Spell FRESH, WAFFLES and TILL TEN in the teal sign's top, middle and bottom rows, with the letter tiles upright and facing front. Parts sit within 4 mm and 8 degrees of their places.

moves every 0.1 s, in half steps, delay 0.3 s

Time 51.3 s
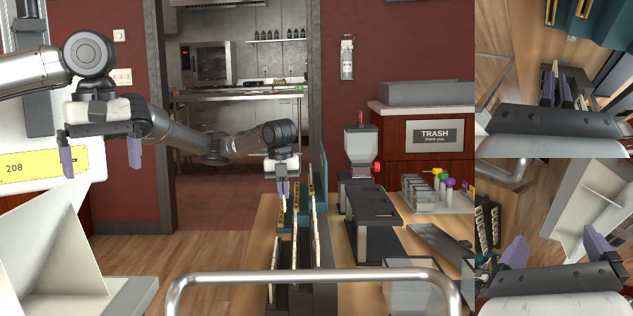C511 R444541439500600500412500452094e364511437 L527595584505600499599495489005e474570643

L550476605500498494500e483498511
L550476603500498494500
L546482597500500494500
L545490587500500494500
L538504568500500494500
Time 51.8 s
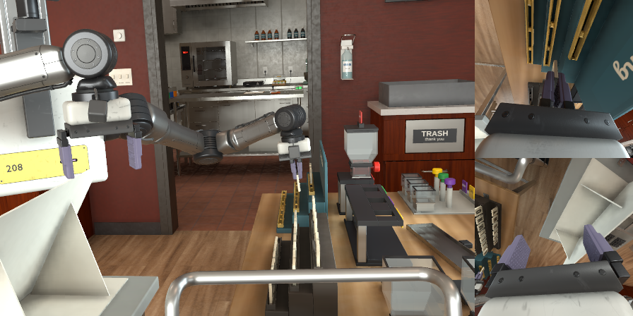C511 R444541439500600500412500452094e364511437 L540588611510599498599490489005e467569649

L529512544
L519514521
L512512507
hold
L502504500
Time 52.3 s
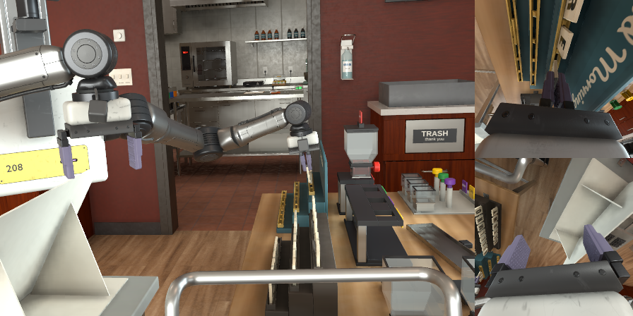C511 R444541439500600500412500452094e364511437 L549587629514599498598486489005e467567650

L502502500
hold
hold
hold
hold
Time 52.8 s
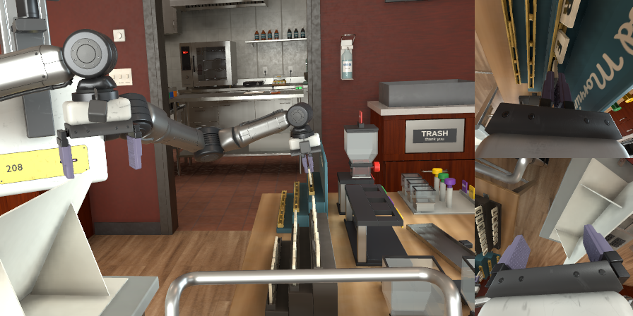C511 R444541439500600500412500452094e364511437 L550589630514599498598486489005e467567650

L498504500
L498508500
L498510500
L500512500
L500512500
L500512500
L500512500
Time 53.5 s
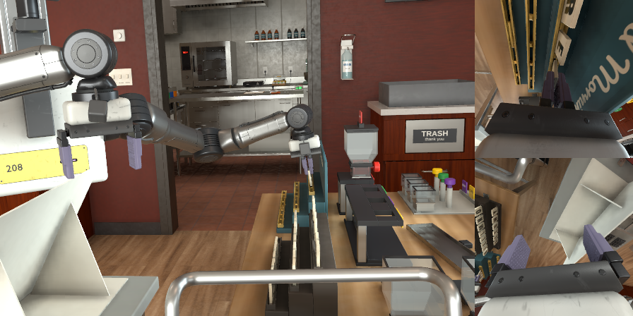C511 R444541439500600500412500452094e364511437 L550590630514599498598486489005e467567649

L500512500
L500508500
hold
hold
L500502500500500500510
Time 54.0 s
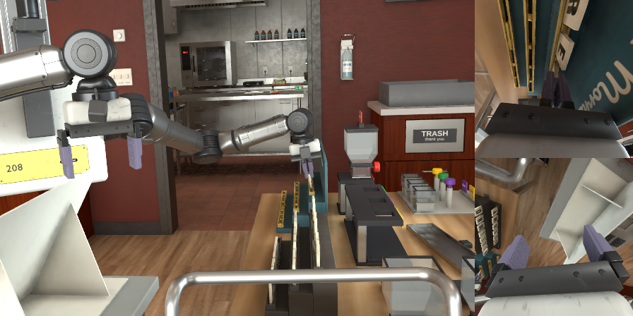C511 R444541439500600500412500452094e364511437 L550593629514599498598486489005e466569649

L500502500500500500508
hold
hold
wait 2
L502498500500500496500
L506496500499500488500
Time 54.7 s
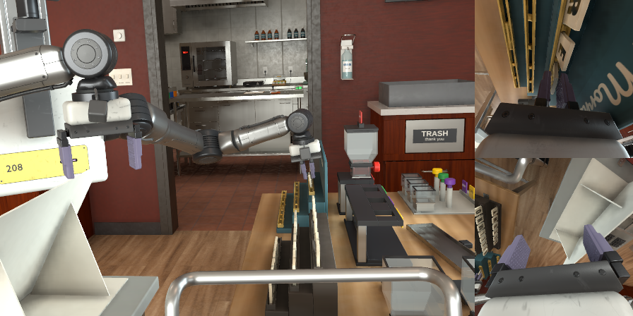C511 R444541439500600500412500452094e364511437 L550594629514599498598486489013e466569649

L510492499497500484505
L506484498
L502472498500500496500
L496464498
L489466491
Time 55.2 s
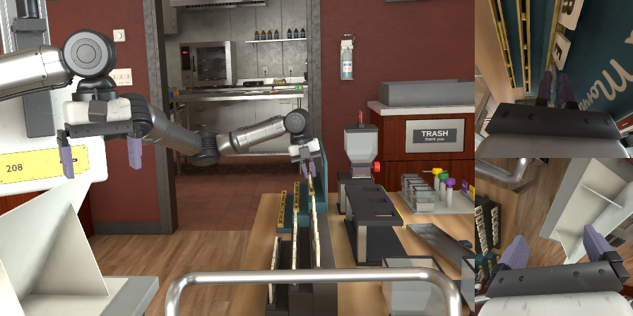C511 R444541439500600500412500452094e364511437 L551592629522598497597478489015e465570649

L482484475500500502500
L475500452500500506500
L472510426500500508500
L472514404501500510500
L471516392501500510500
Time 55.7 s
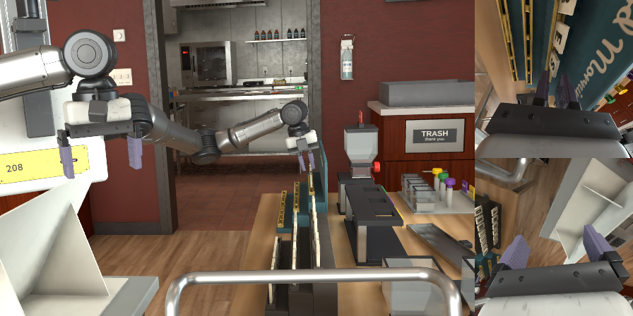C511 R444541439500600500412500452094e364511437 L548586626522598498597478489018e465569650

L469516388501500512500
L469516386501500512500
L469516386501502512500
L469516386499502512500e550488469
L469516388499500512500
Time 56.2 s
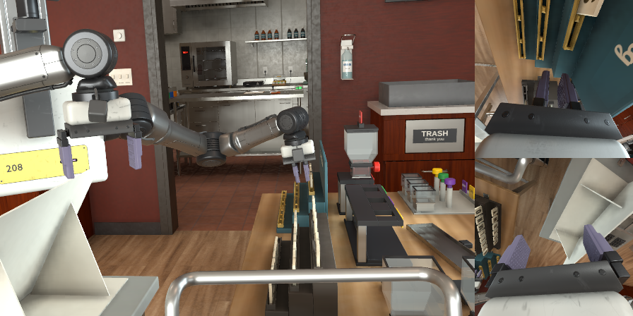C511 R444541439500600500412500452094e364511437 L540590597512599499599488489018e473570645

L471518392499500510500
L474520402499500510500
L483520421500500508500
L491516445500500506500
L500512470
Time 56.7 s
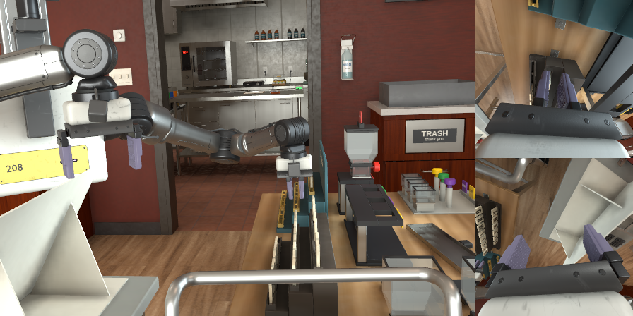C511 R444541439500600500412500452094e364511437 L532595569503600500599497489018e486567635

L503508488
hold
L502502498500500500500
hold
hold
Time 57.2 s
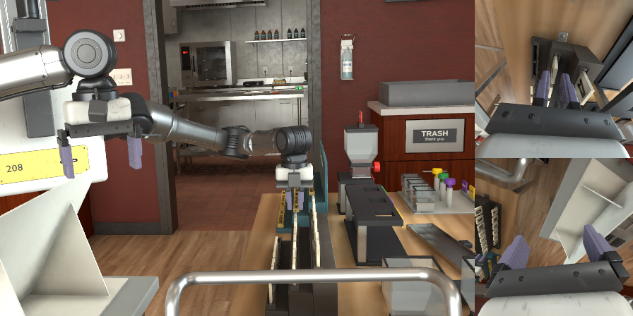C511 R444541439500600500412500452094e364511437 L532598561500600500599500489018e491564632

hold
hold
hold
hold
L498514502
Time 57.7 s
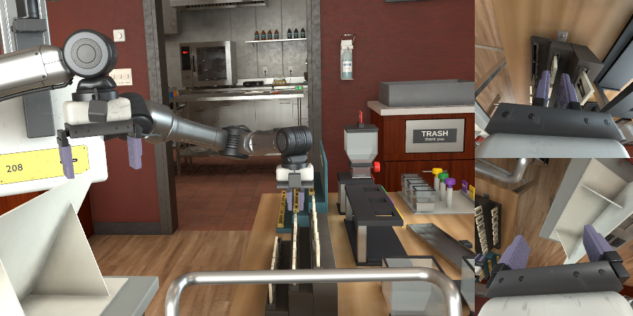C511 R444541439500600500412500452094e364511437 L532598561500600500599500489018e491564631

L498528502
L498530502
L500522500
hold
hold
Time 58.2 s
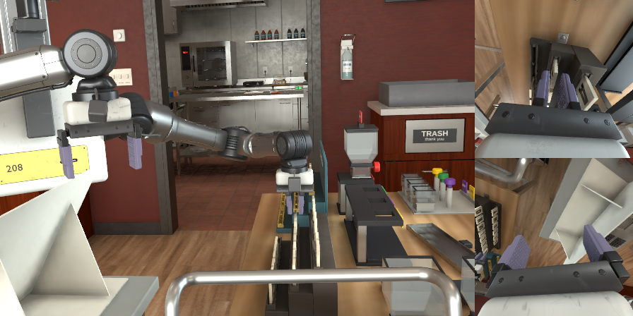C511 R444541439500600500412500452094e364511437 L531602562500600500599500489018e490565632

hold
L500500500500500500482
hold
hold
hold
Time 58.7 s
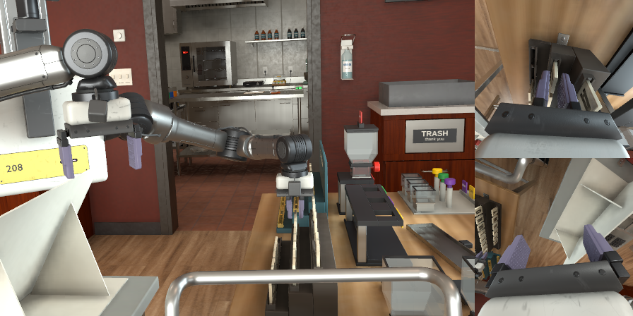C511 R444541439500600500412500452094e364511437 L532603562500600500599500489018e490565632

hold
hold
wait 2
L500494500
L500484500
L496470500
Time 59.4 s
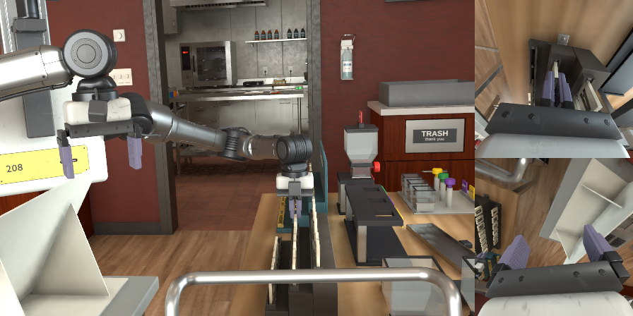C511 R444541439500600500412500452094e364511437 L532603562500600500599500489005e490565632

L492458502
L488456507
L481462515
L484472533500500498500
L497480554500500496500e466514528
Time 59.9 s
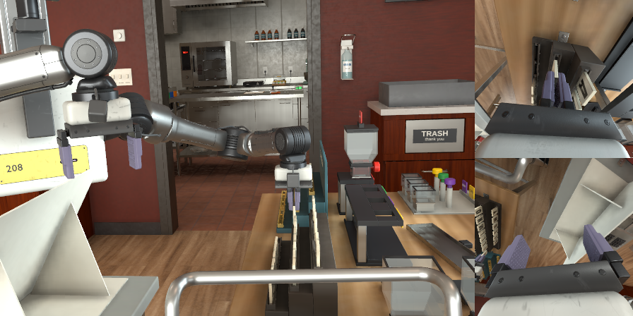C511 R444541439500600500412500452094e364511437 L531597562500600500599500489005e491565632

L515486575500500494500e458514533
L532486592500500494500e456514533
L540484603498500492500e454512533
L543482609498500492500
L543482611500500492500
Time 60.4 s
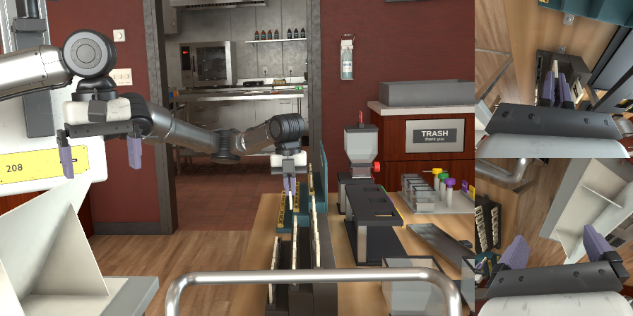C511 R444541439500600500412500452094e364511437 L531590577504600499599496489005e481568639

L543482611500500492500
L542486605500498492500
L538494595500498492500
L533504576500500492500
L527512554
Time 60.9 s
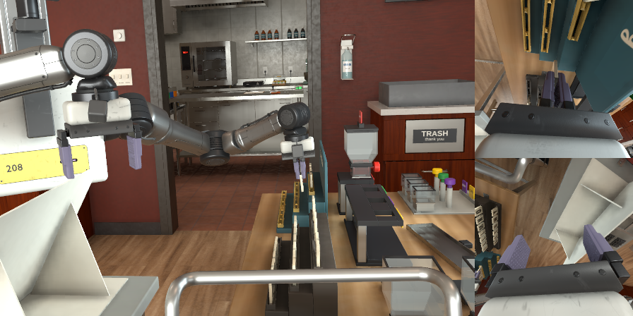C511 R444541439500600500412500452094e364511437 L541586603509600498599490489005e473569645

L520516529
L513514513500500498500
L506510502
L502506500
L502504500
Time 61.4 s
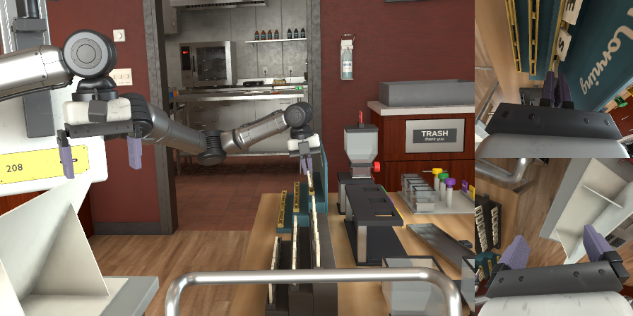C511 R444541439500600500412500452094e364511437 L548588618513599498598487489005e470569647

hold
hold
hold
hold
L500504500
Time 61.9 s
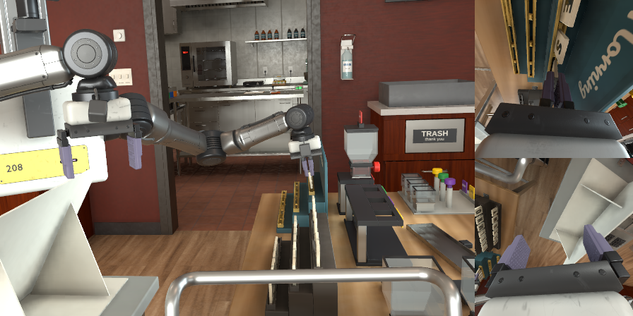C511 R444541439500600500412500452094e364511437 L548589618514599498598486489005e470569647

L500508500
L500510500
L500510500
L500512500
L500512500
L500512500
L500512500
